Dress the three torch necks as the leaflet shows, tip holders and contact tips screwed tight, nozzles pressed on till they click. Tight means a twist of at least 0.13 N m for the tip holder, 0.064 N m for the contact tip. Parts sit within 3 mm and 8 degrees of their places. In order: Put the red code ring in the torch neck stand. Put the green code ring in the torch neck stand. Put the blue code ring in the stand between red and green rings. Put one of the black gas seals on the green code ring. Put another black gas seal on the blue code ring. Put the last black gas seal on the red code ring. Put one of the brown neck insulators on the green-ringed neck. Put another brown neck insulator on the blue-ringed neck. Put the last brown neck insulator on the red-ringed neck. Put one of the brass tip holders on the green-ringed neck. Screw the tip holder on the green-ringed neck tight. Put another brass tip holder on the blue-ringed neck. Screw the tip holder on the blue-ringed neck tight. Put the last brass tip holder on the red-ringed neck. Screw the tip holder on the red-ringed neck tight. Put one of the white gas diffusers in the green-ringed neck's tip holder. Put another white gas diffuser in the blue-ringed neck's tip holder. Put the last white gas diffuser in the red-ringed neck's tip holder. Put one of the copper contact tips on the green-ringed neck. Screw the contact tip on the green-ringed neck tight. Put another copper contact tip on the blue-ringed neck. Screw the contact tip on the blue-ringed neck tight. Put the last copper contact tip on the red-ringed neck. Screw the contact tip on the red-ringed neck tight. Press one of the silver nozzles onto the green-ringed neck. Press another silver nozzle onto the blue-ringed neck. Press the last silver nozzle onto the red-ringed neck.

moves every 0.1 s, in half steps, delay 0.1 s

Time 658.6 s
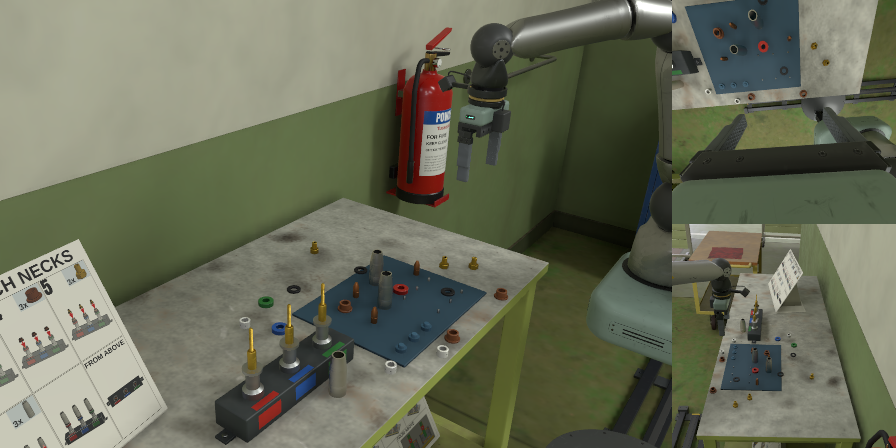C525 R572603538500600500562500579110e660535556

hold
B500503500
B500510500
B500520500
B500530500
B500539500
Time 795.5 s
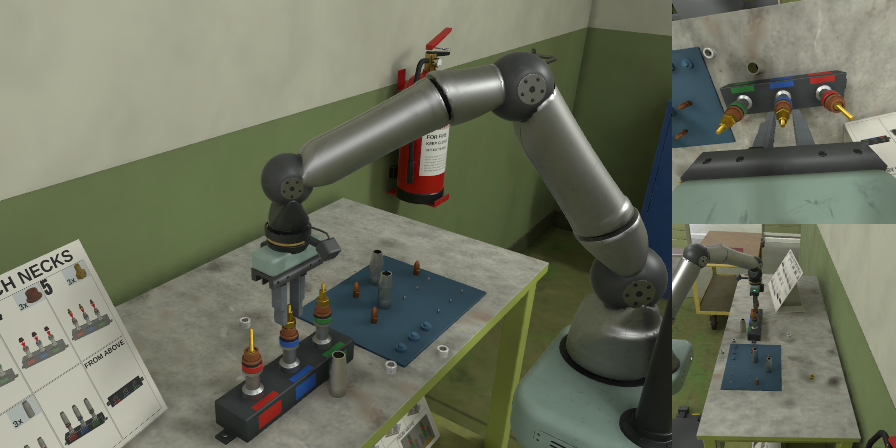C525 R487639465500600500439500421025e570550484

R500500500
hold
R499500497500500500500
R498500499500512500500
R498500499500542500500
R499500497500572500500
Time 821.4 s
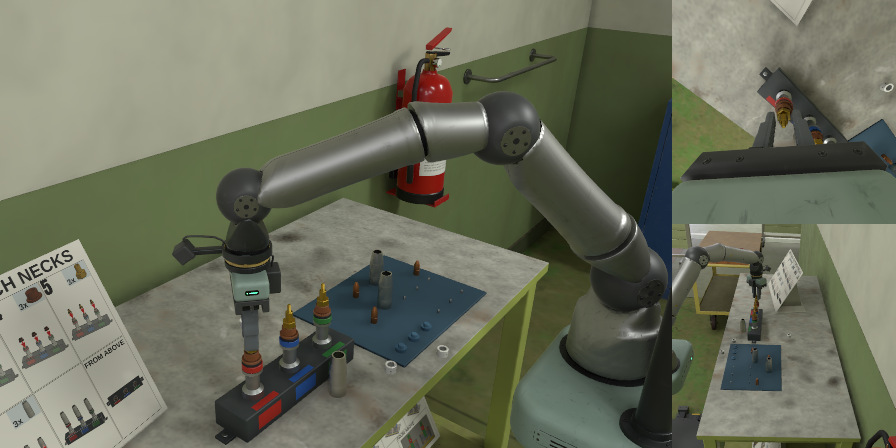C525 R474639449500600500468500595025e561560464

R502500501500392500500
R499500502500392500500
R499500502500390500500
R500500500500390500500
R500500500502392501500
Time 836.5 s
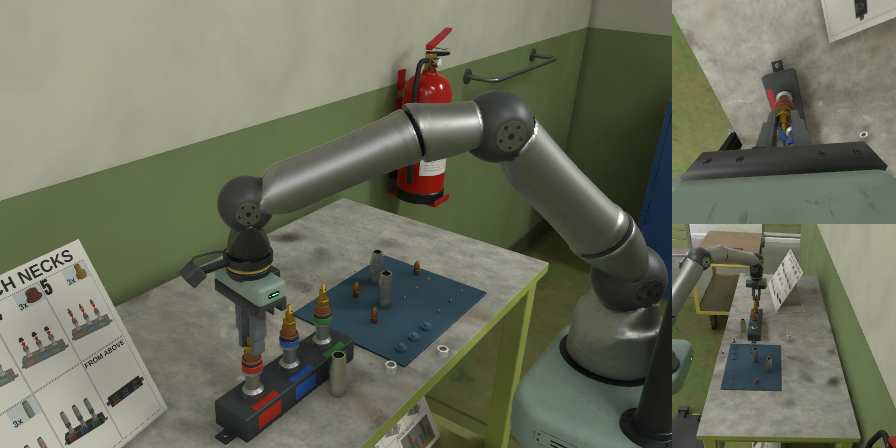C525 R474642449500600500439500579019e560560466

R497500501500606500500
R497500501500606500500
R497500501502606501500
R497500501502606501500
R497500501500606500500
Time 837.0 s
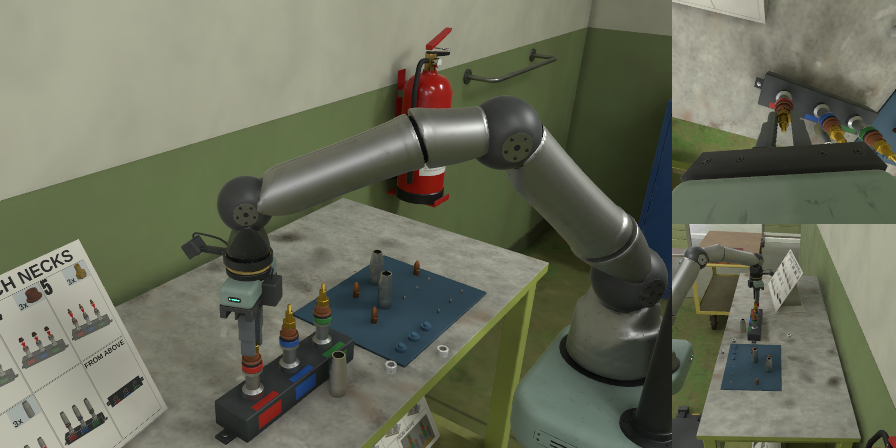C525 R474642449500600500533500594019e561560460

R497500503502606501500e504508470
R497500503502606501500
R497500503502606501500
R499500504502606501500
R499500504500604500500
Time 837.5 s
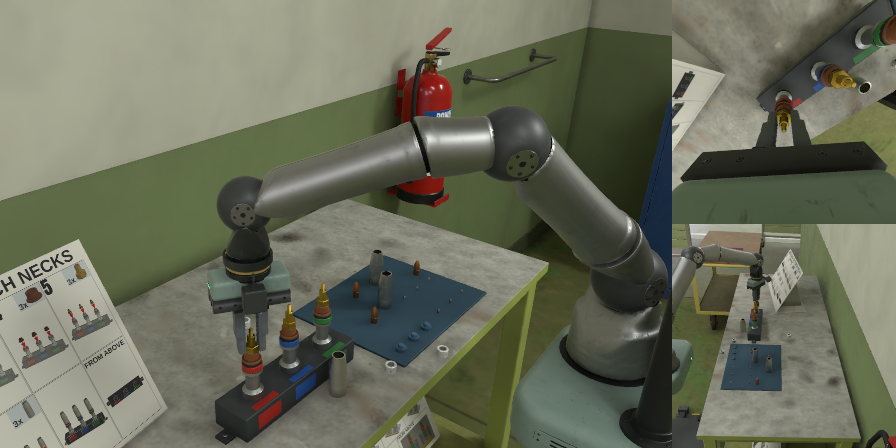C525 R474642448500600500597500523019e562562454

R499500504500592500500
R499500504502576501500
R499500504502546501500
hold
hold
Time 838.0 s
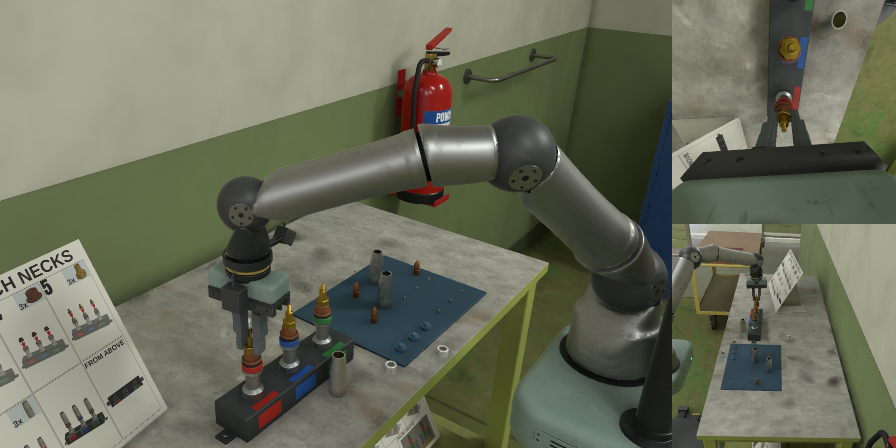C525 R474642449500600500588500452019e562564449

R499500502500504500514
hold
hold
R500500500
hold
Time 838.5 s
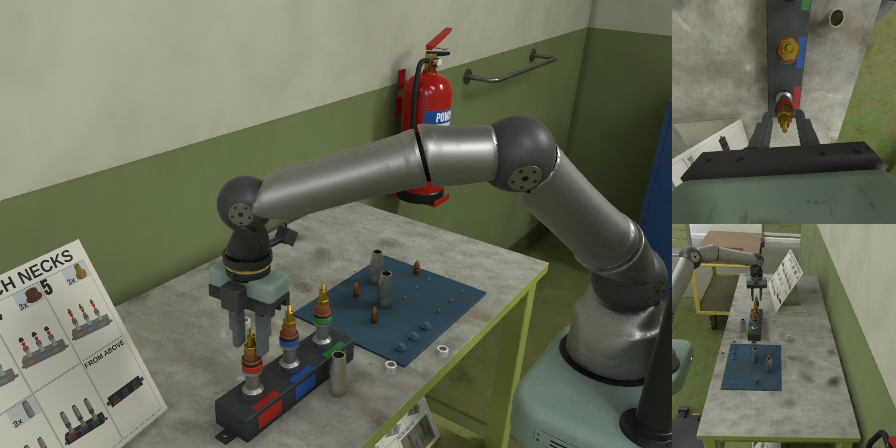C525 R474642449500600500586500450033e562564449

hold
R502484501
R504464501
R515440507500496500500
R528426516500492500500e535464508
R551442530500488500500
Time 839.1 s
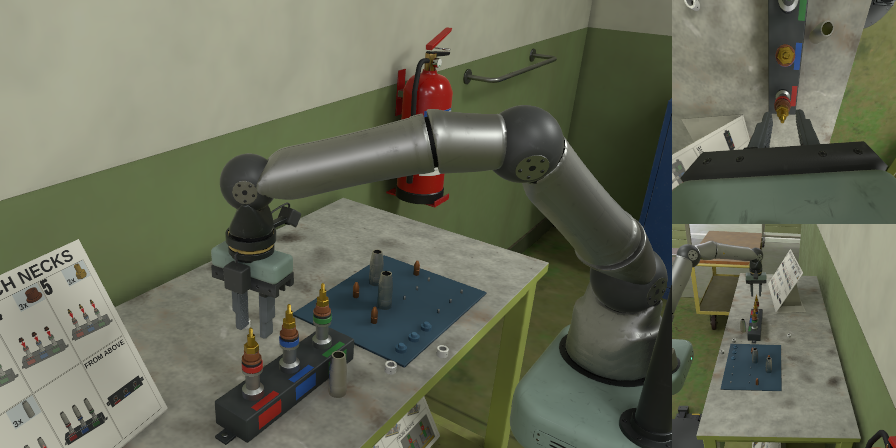C525 R476633450500600500588500452033e565561450

R572474537500484500500
R582504544500484500500
R584524545501482498503
R584534545501482498500
R582536544500482500500
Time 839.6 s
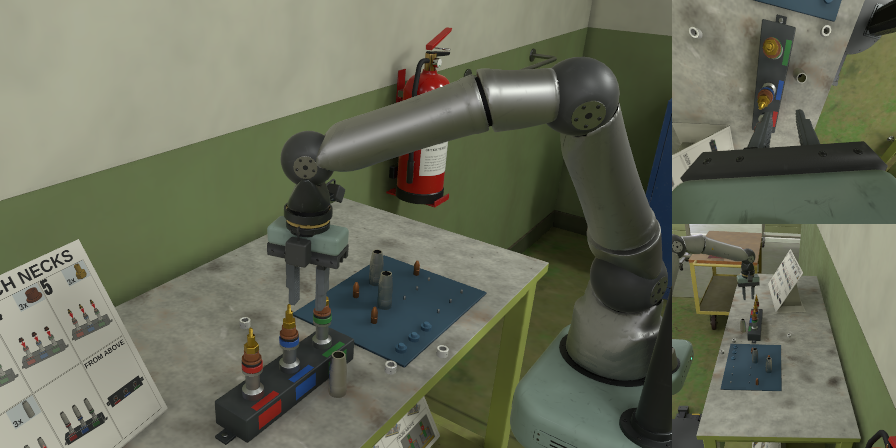C525 R497631461500600500594500466036e582546456

R582538544500482500500
R581540542501482498500
R577544540503484499500
R573552539502486501500
R565566534500486500500
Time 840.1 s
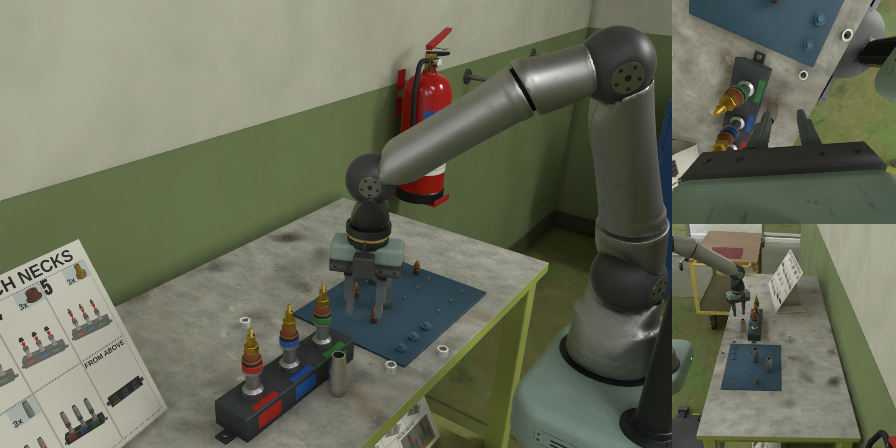C525 R519643473499600500598501482036e596538466

R552578528501488498500
R535586520501492498500
R523586514500496500500
R513568506500498500500
R506544502
